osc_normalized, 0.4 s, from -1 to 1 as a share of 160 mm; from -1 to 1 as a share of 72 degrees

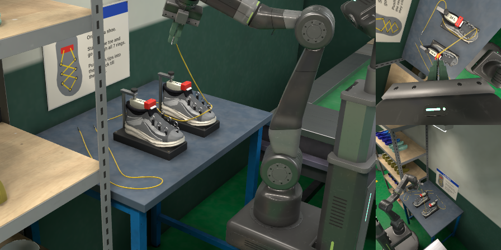R 441 46 360, 34 1 -94, -77 -57 -28, 4. Base. Camera -530 1361 859, 51 -74 -44, -82 -58 3

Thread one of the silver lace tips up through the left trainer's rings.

[-0.010, -0.054, -0.339, -0.052, 0.043, 0.196, 1.00, 0.000, 0.000, 0.000]
